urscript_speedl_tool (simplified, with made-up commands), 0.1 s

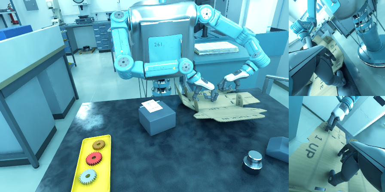R 273 470 760, 1 100 0, 98 -1 -22, 37, tips 15 11 112, 15 83 114, 6 43 75. L 422 477 846, -13 99 -1, 99 13 6, 25, tips 16 -19 106, 16 -75 108, 7 -44 74. Base. Camera 477, -4 48 88, 100 8 0

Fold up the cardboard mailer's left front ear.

right: speedl(in_tool([0.000, 0.000, 0.000, 0.00, 0.00, 0.00]), a=5)
right: rq_move(166)
right: set_thumb([0.000, 0.000, 0.000])
right: set_index([0.000, 0.000, 0.000])
right: set_middle([0.000, 0.000, 0.000])
left: speedl(in_tool([0.009, -0.057, -0.013, -0.12, -0.05, -0.08]), a=5)
left: rq_move(186)
left: set_thumb([0.000, 0.000, 0.000])
left: set_index([0.000, 0.000, 0.000])
left: set_middle([0.000, 0.000, 0.000])
set_base([0.000, 0.000, 0.00])
